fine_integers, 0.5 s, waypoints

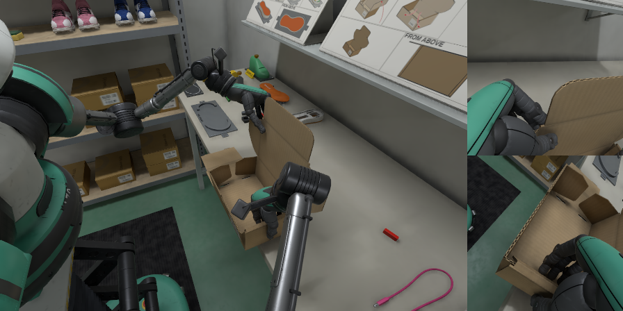R 478 -91 882, 0 -17 -99, -1 98 -17, 27, tips 15 31 124, 21 73 125, 4 73 125, -12 71 121, -28 61 110. L 567 94 1023, -1 -74 -67, -100 2 0, 0, tips 15 -38 124, 21 -51 126, 4 -51 124, -12 -50 121, -27 -47 109. Base. Camera 305 -367 1371, 27 72 -64, 92 -38 -4
47842,-9134,88203,205,-31295,2715,2739,1507,3061,12412,2053,7273,12535,396,7326,12477,-1243,7068,12129,-2799,6115,10981,56735,9382,102345,17073,-17353,7608,0,1505,-3778,12438,2119,-5084,12582,429,-5134,12390,-1249,-4981,12137,-2703,-4743,10860,0,0,0

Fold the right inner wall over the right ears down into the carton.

47923,-9143,88152,192,-31287,2724,19,1838,6005,11176,2053,5534,12123,395,6529,12272,-1234,6708,12027,-2709,6974,10893,56799,9419,102038,17106,-17346,7530,0,1274,-5202,11927,1997,-3921,12084,438,-4968,12309,-1201,-4897,12118,-2599,-4646,10810,8,1,1
